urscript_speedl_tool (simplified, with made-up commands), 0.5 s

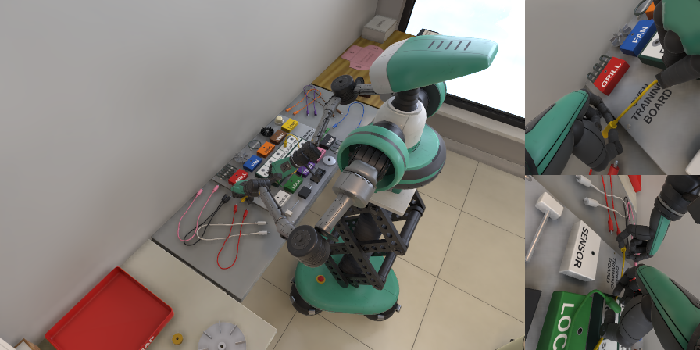R 63 1085 941, -22 90 39, -87 0 -50, 14, tips 17 27 107, 17 67 108, 6 44 74, -10 41 65, -22 39 59. L -67 1106 851, -6 100 -3, 58 1 -82, 1, tips 18 -36 105, 18 -59 108, 7 -45 63, -10 -42 56, -22 -42 51. Base. Camera 1942, 0 75 67, 100 0 0

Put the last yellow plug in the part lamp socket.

right: speedl(in_tool([0.003, 0.001, 0.004, 0.00, 0.00, 0.00]), a=5)
right: rq_move(240)
right: set_thumb([0.000, 0.012, -0.001])
right: set_index([0.002, -0.012, 0.000])
right: set_middle([0.000, 0.000, 0.000])
right: set_ring([0.000, 0.000, 0.000])
right: set_little([0.000, 0.000, 0.000])
left: speedl(in_tool([0.000, 0.000, 0.000, 0.00, 0.00, 0.00]), a=5)
left: rq_move(254)
left: set_thumb([0.000, 0.001, 0.003])
left: set_index([0.001, 0.004, 0.000])
left: set_middle([0.000, 0.000, 0.000])
left: set_ring([0.001, -0.003, -0.001])
left: set_little([0.000, 0.000, 0.000])
set_base([0.000, 0.000, 0.000])
